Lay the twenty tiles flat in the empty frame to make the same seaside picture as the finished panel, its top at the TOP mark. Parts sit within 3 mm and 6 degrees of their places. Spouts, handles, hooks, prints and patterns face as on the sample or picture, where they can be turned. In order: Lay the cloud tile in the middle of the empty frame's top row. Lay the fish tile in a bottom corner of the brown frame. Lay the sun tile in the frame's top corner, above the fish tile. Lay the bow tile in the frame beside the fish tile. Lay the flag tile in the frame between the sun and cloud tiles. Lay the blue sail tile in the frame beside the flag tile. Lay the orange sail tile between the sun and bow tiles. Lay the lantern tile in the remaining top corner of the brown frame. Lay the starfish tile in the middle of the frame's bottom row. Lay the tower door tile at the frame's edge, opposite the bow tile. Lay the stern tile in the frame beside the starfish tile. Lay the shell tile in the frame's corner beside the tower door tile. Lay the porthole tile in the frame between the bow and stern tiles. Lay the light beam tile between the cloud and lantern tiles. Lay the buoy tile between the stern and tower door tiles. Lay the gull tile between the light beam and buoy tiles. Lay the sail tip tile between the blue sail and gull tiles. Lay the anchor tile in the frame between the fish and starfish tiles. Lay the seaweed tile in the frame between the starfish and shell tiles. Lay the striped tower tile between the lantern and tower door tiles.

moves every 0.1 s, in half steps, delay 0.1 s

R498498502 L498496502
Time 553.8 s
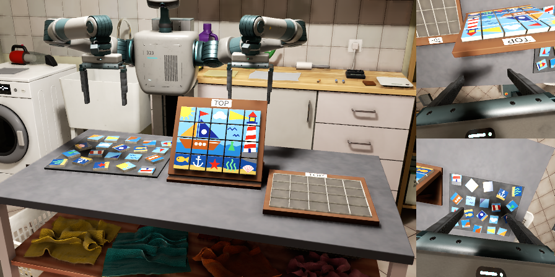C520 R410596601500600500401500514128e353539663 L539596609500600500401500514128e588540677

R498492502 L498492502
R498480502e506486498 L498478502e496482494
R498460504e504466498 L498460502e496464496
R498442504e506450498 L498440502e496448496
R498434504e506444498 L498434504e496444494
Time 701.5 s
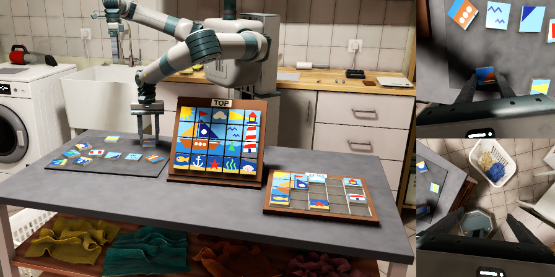C520 R392579733500600500483500599128e395525817 L442647637500600500400500492051e499542587

L503458474
L503460448500502500500e536476483
L503468416500504500500e549482477
L503474390
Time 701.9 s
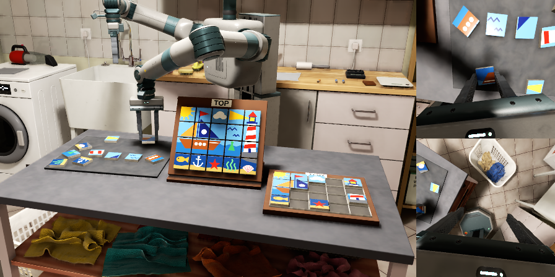C520 R392579733500600500483500599128e395525817 L442642632500600500400500493051e502539585

L502478372499504502500
L502482362499504502500
L502486356499506502500
L502488356e549510480
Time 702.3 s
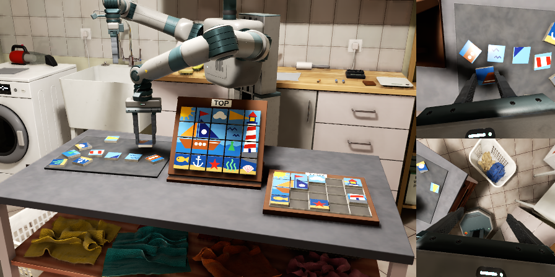C520 R392579733500600500483500599128e395525817 L442638612500600500400500495051e513538580

L503490354498504499500e540506485
L503490357498504499500
L503490357497506500500
L506492357
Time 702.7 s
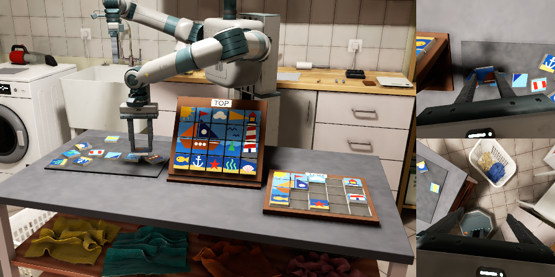C520 R392579733500600500483500599128e395525817 L442637588500600500400500498051e521540577

L513492357499504502500
L520494358499504502500e515518494
L536492360499504502500e513514493
L550494369497506500500
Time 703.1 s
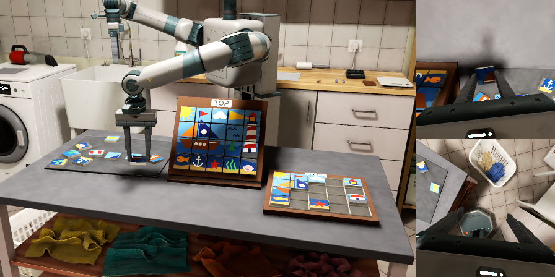C520 R392579733500600500483500599128e395525817 L444636565500600500400500501051e525543576

L573494382
L593494395498504499500
L613494416500504500500e581508485
L627494432500506500500e595500486
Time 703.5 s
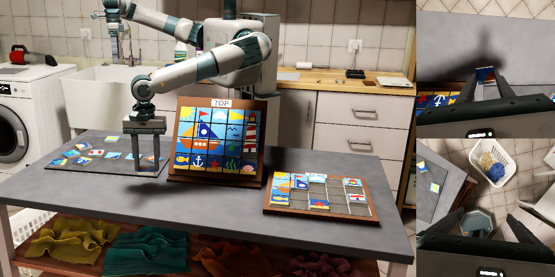C520 R392579733500600500483500598128e395525817 L456636545500600500400500503051e532545574

L635496451
L639496462498504499500
L642496472498504499500
L644496476500504500500
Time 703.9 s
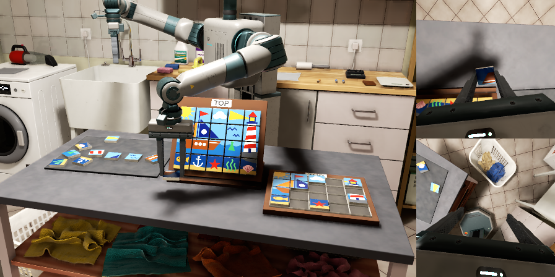C520 R393579733500600500483500599128e395524817 L477635536500600499400500506051e550545572

L644496479500506500500
L643498480
L643498483501506498500
L643498480
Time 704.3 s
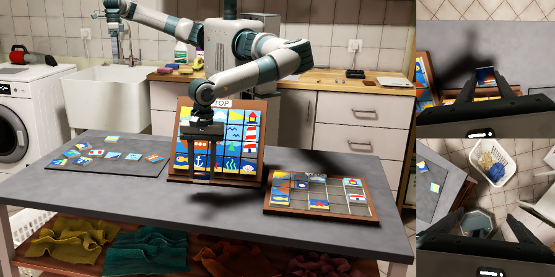C520 R393579733500600500483500599128e395525817 L501635532499600499400499509051e572548573

L645498482501504498500
L645500482498504499500
L643500483498504499500
L643500483498506499500
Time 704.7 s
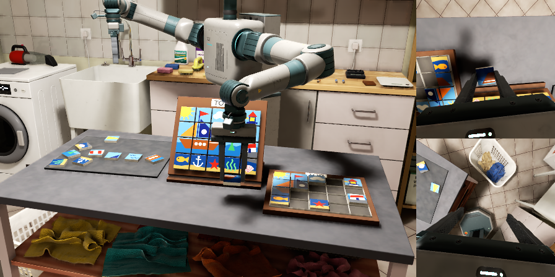C520 R392579732500600500483500599128e394525817 L524636529500600500401500512051e590552578

L643500483
L643500483501504498500e579532545
L645502484501504498500e572534544
L645502484500504500500e568536543
